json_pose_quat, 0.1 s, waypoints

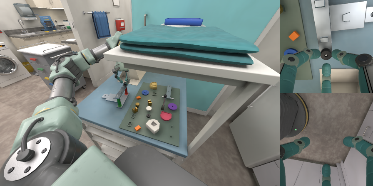R 233 -440 57, 0 0 -100, -3 -100 0, 70, tips 0 -43 147, 38 22 147, -37 21 147. L 483 436 126, 0 0 -100, -69 72 0, 25, tips 0 20 146, 18 -11 147, -18 -10 147. Base. Head 34 40. Camera 94 48 477, 63 43 -65, 56 -83 0
{"right": {"position": [0.233, -0.440, 0.057], "rotation": [0.001, 1.000, -0.017, -0.001], "gripper": 0.070, "thumb": [0.000, -0.043, 0.147], "index": [0.038, 0.022, 0.147], "middle": [-0.037, 0.021, 0.147]}, "left": {"position": [0.483, 0.436, 0.126], "rotation": [0.001, 0.373, -0.928, 0.001], "gripper": 0.025, "thumb": [0.000, 0.020, 0.146], "index": [0.018, -0.011, 0.147], "middle": [-0.018, -0.010, 0.147]}, "base": [0.000, 0.000, 0.000], "head": [0.599, 0.699]}

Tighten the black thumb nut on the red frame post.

{"right": {"rotation": [0.003, 1.000, -0.018, -0.001], "index": [0.037, 0.022, 0.146]}, "left": {"position": [0.483, 0.437, 0.120], "rotation": [0.001, 0.493, -0.870, 0.001], "index": [0.017, -0.010, 0.146], "middle": [-0.018, -0.010, 0.146]}, "head": [0.588, 0.701]}
